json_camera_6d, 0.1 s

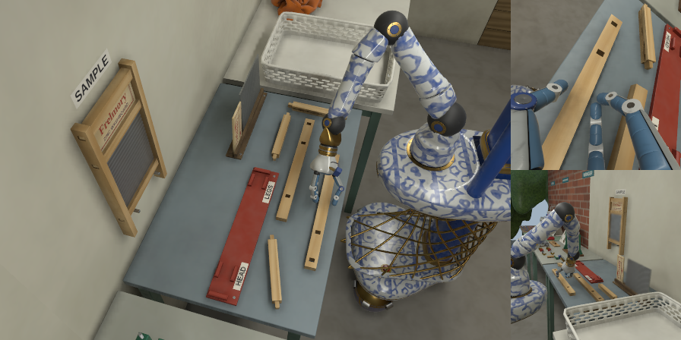R 206 93 1479, -17 96 22, -96 -21 17, 34, tips 0 -54 146, 9 5 147, -9 5 147. Base. Camera 1291, -1 -60 -80
{"arm": {"position": [0.206, 0.093, 1.479], "rotation": [-0.212, 0.183, -0.960, -0.963, -0.207, 0.173], "gripper": 0.034, "thumb": [0.000, -0.054, 0.146], "index": [0.009, 0.005, 0.147], "middle": [-0.009, 0.005, 0.147]}, "base": [0.000, 0.000, 0.000]}

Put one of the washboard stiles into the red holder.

{"arm": {"position": [0.206, 0.105, 1.497], "rotation": [-0.212, 0.184, -0.960, -0.963, -0.207, 0.173], "gripper": 0.033, "thumb": [0.000, -0.054, 0.146], "index": [0.009, 0.005, 0.147], "middle": [-0.009, 0.005, 0.147]}, "base": [0.000, 0.000, 0.000]}
